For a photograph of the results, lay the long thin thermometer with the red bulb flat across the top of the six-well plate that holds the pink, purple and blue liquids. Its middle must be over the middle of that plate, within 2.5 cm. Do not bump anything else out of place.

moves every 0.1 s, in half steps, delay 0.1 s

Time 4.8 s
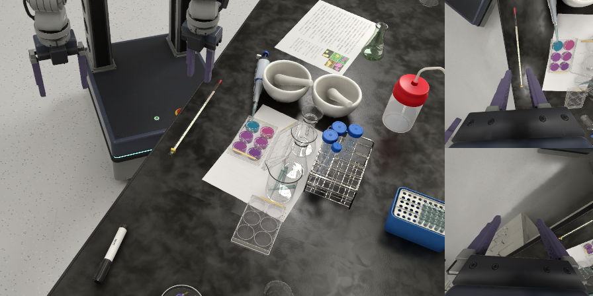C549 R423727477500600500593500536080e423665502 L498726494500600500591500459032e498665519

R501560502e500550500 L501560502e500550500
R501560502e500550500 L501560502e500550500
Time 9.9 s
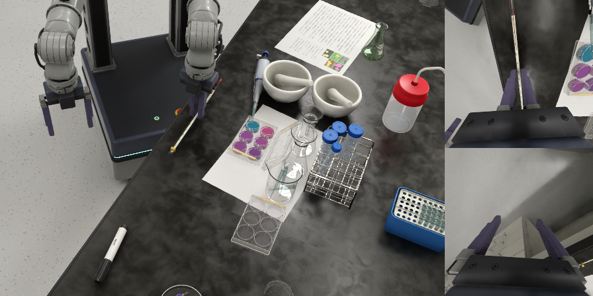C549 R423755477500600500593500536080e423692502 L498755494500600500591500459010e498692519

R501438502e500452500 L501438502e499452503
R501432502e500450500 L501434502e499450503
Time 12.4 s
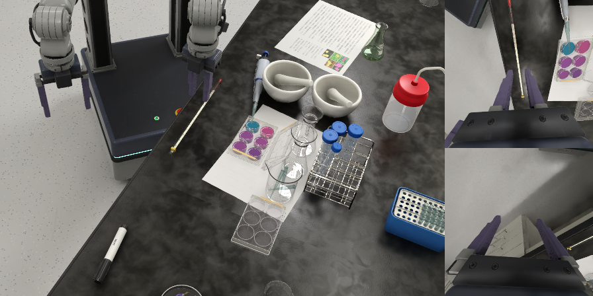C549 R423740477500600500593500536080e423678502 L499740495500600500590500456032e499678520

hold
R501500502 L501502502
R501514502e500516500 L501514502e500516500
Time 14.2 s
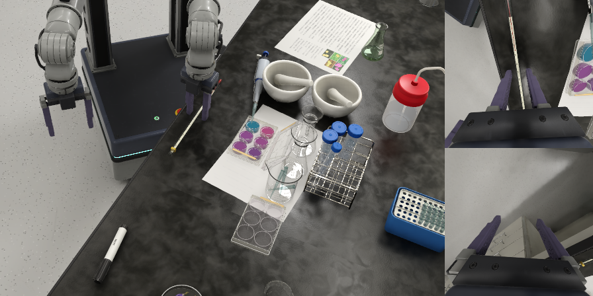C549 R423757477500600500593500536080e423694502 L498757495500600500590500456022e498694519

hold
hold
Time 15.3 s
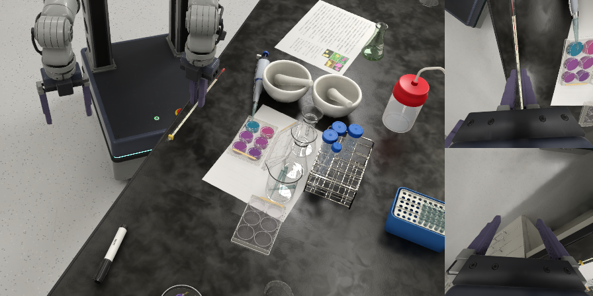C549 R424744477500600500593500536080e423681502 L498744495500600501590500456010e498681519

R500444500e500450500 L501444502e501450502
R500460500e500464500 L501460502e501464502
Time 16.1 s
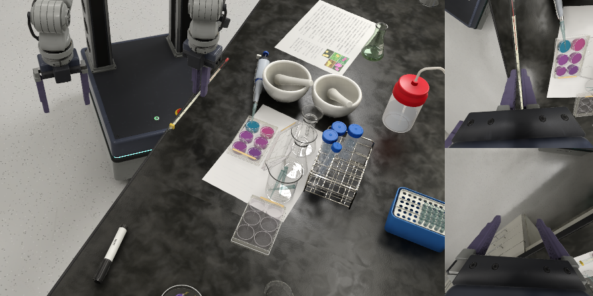C549 R423737477500600500593500536080e423674502 L502737492500600501587500451010e502674517

L591498453498532501500
L598498450498536501500
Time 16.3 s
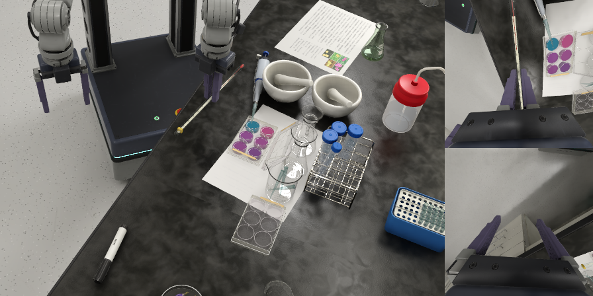C549 R423737477500600500593500536080e423674502 L511737488500600500582500442010e509674512

L597498452500534500500
L591498453500530500500
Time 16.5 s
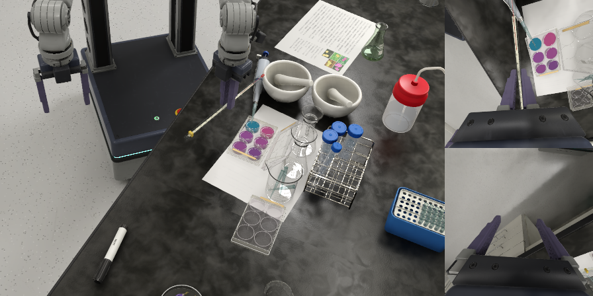C549 R423737477500600500593500536080e423674502 L520737483500600500574501433010e518674507

L576498460500526500500
L555498472499520498500
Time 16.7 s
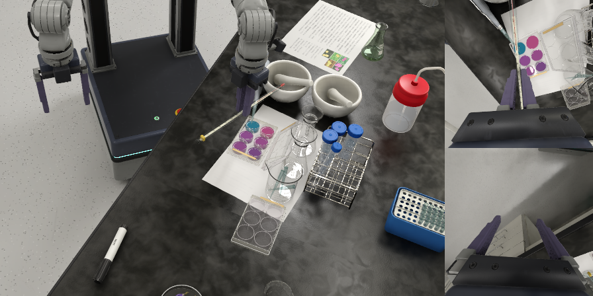C549 R423737477500600500593500536080e423674502 L528737478499600501568501426010e525674503

L536498483499514498500
L517498494
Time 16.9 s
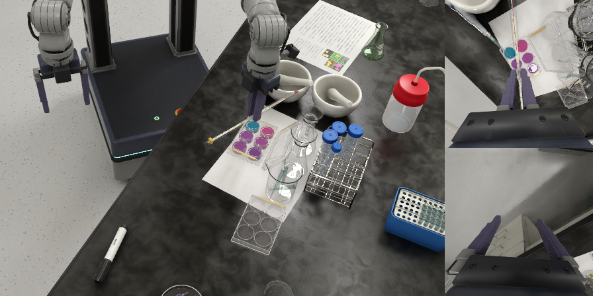C549 R423737477500600500593500536080e423674502 L532737476500600500564500423010e528674501

hold
L501498502
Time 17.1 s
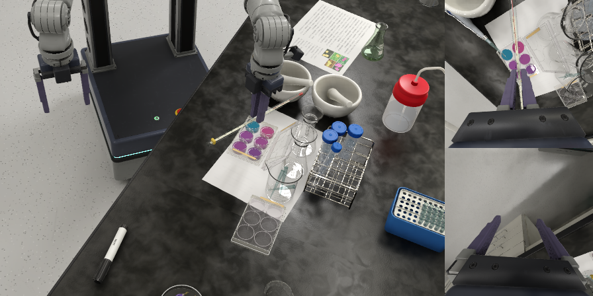C549 R424737477500600500593500536080e423674502 L533737476500600500563500422010e529674501

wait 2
R501502502 L501502502
R501516502e500518500 L501516502e502518499
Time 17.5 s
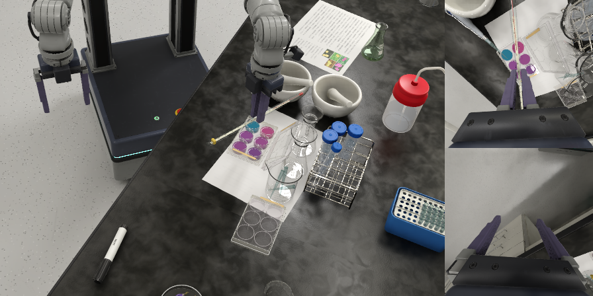C549 R424737477500600500593500536080e423674502 L533737476500600500563500422010e529674501

R501534502e500536500 L501534502e502536499
R501548502e500546500 L501548502e502546499
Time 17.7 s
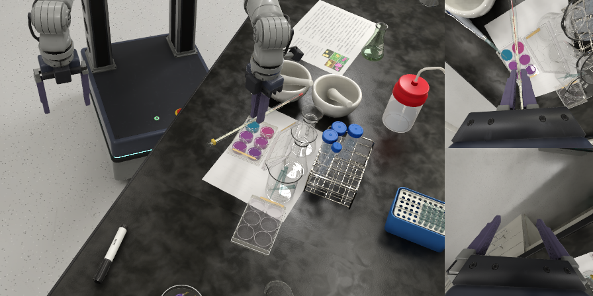C549 R424739477500600500593500536080e423677502 L533739476500600500563500422010e529677501

R499554503e500550500 L501554502e500550500
R499552503e500550500 L499552503e500550500
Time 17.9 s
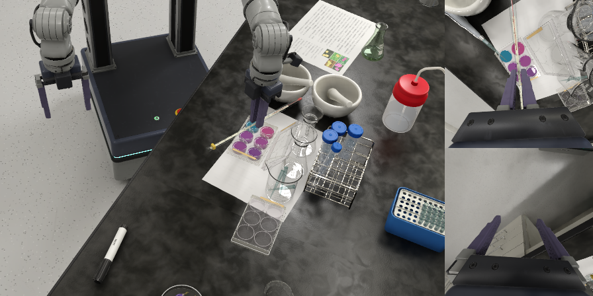C549 R424744477500600500593500536080e423682502 L533744476500600500563500422010e529682501

R499542503e500546500 L499542503e500546500
R501526502e500528500 L500526500e502528499
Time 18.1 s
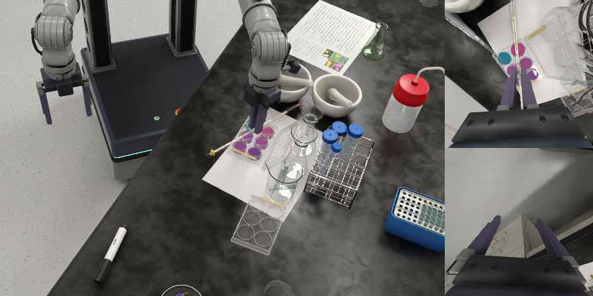C549 R423750477500600500593500536080e423687502 L533750476500600500563500422010e529687501

hold
L501496502
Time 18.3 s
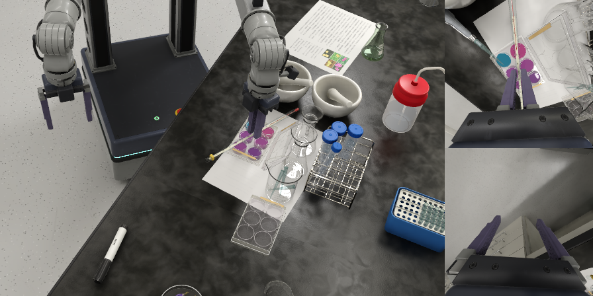C549 R423751477500600500593500536080e423689502 L533751476500600500563500422010e529689500

hold
hold
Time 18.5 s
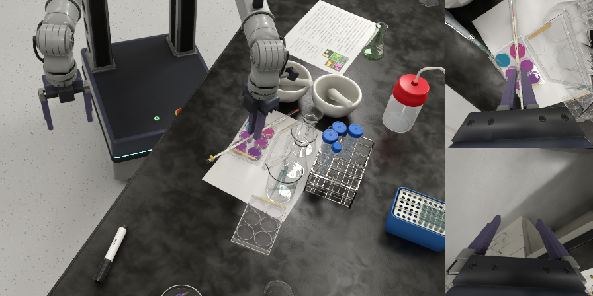C549 R424751477500600500593500536080e423688502 L533751476500600500563500422010e529688501

hold
L500496500500500500522
hold
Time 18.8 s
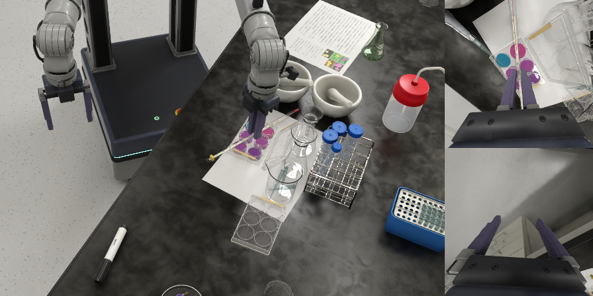C549 R424751477500600500593500536080e423688502 L533751476500600500563500422010e529688501

hold
hold
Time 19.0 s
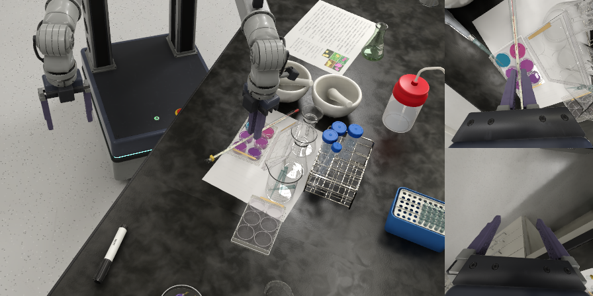C549 R424751477500600500593500536080e423688502 L533751476500600500563500422015e529688500

hold
hold
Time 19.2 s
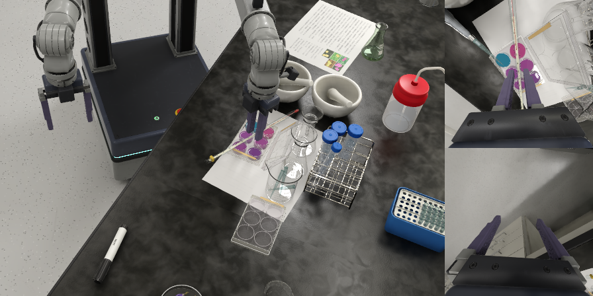C549 R424751477500600500593500536080e423688502 L533751476500600500563500422028e529688500

hold
hold
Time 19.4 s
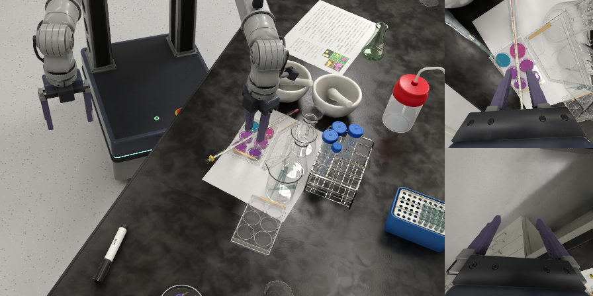C549 R424751477500600500593500536080e423688502 L533751476500600500563500422032e529688500

hold
hold
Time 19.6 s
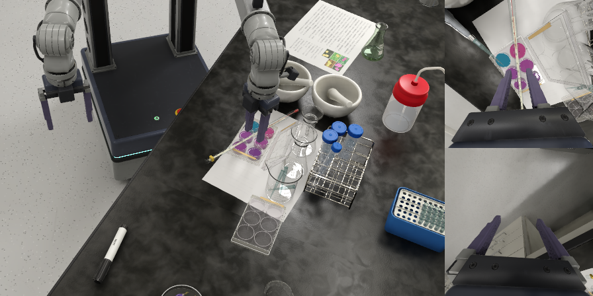C549 R424751477500600500593500536080e423688502 L533751476500600500563500422032e529688500

R500496500
R500490500e500492500 L501490502e501492502
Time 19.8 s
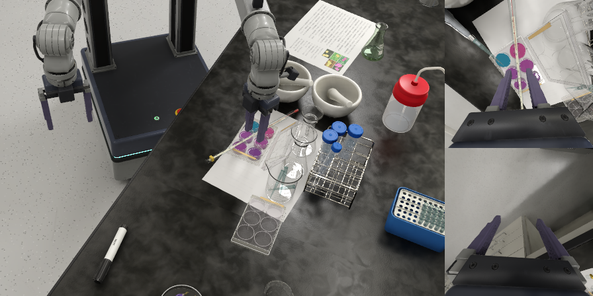C549 R424751477500600500593500536080e423688502 L533751476500600500563500422032e529688500

R501476502e500478500 L501476502e501478502
R501458502e500464500 L499458503e501464502
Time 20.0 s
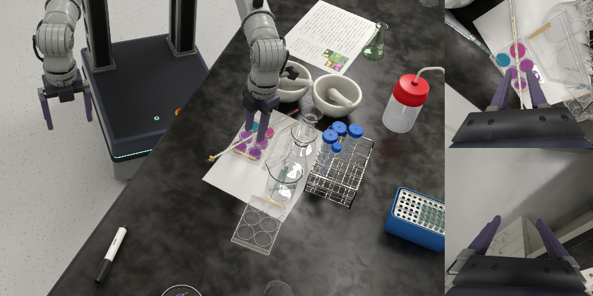C549 R423750477500600500593500536080e423687502 L533750476500600500563500422032e529687500

R501442502e500452500 L499442503e501452502
R501432502e500450500 L499432503e500450500
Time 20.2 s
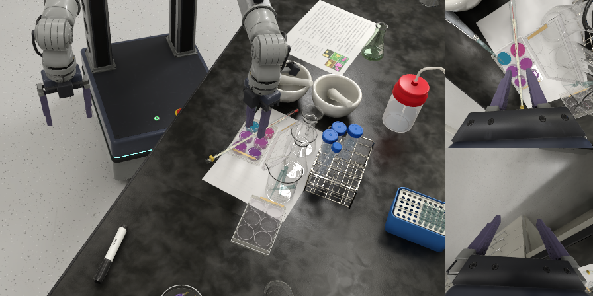C549 R424745477500600500593500536080e423682502 L533745476500600500563500422032e529682500

R499434503e500450500 L501434502e502450499
R501436502e500452500 L501436502e502452499
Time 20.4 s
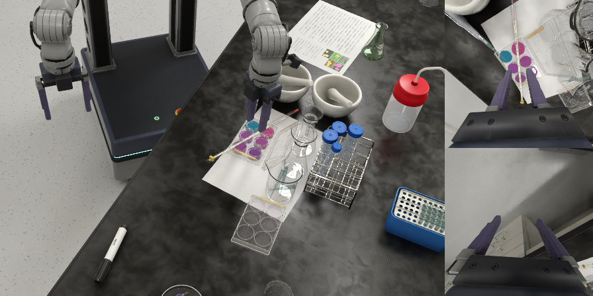C549 R423739477500600500593500536080e423677502 L533739476500600500563500422032e529677501

R501436502e500452500 L501436502e502452499
R501436502e500452500 L501436502e502452499
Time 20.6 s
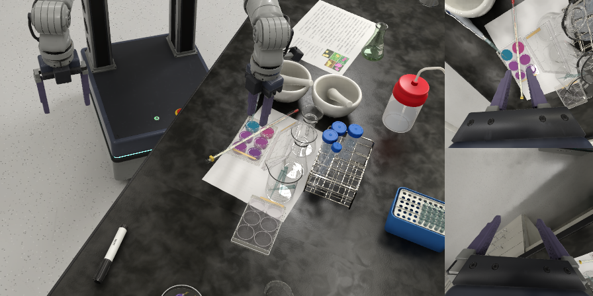C549 R424735477500600500593500536080e423672502 L533735476500600500563500422032e529672501

R501440502e500452500 L501440502e502452499
R499450503e500452500 L501450502e502452499
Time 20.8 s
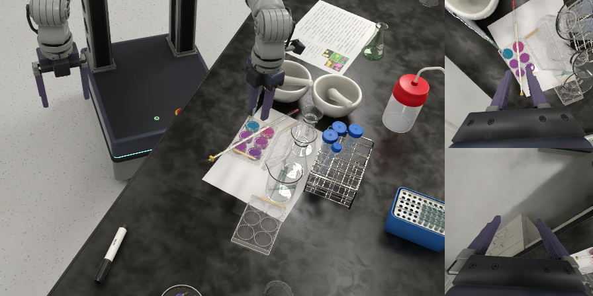C549 R424730477500600500593500536080e423667502 L533730476500600500563500422032e529667501

R501468502e500470500 L501468502e502470499
hold
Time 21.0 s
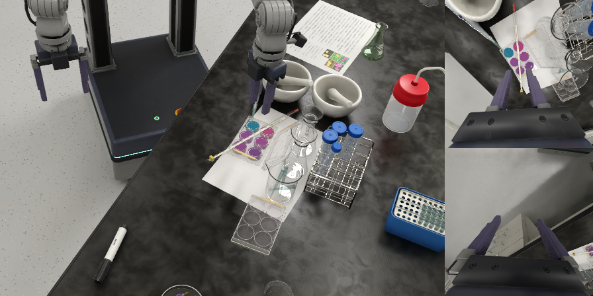C549 R423726477500600500593500536080e423663502 L533726476500600500563500422032e529663501

R500498500
hold
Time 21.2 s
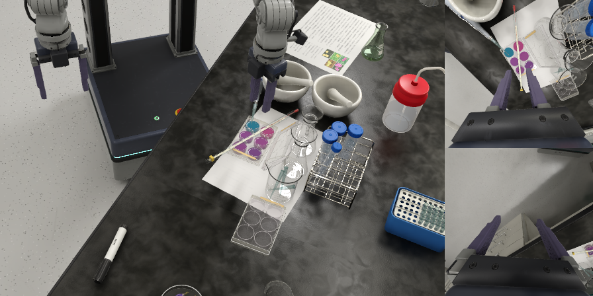C549 R424726477500600500593500536080e423663502 L533726476500600500563500422032e529663501

hold
hold
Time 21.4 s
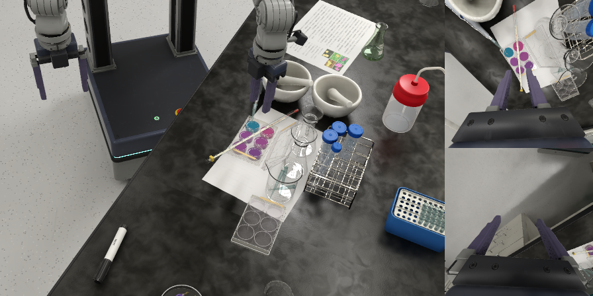C549 R423726477500600500593500536080e423663502 L533726476500600500563500422032e529663501

hold
hold
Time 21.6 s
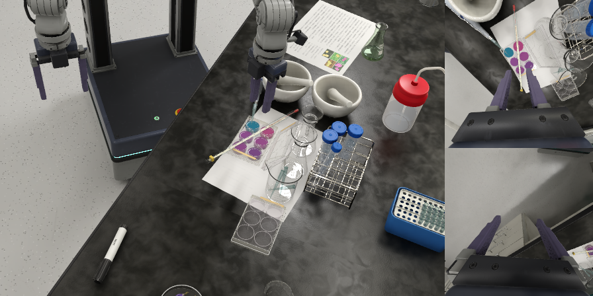C549 R423726477500600500593500536080e423663502 L533726476500600500563500422032e529663501

hold
hold
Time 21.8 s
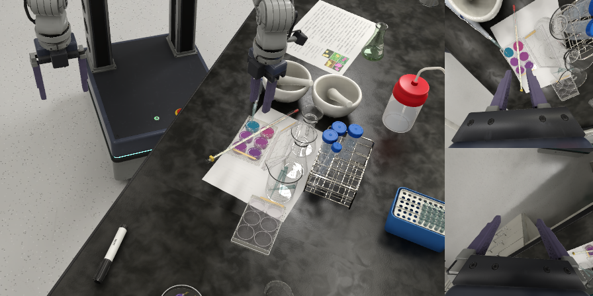C549 R423726477500600500593500536080e423663502 L533726476500600500563500422032e529663501

hold
hold
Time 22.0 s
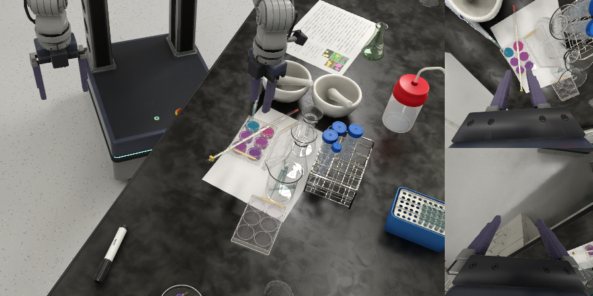C549 R423726477500600500593500536080e423663502 L533726476500600500563500422032e529663501

done
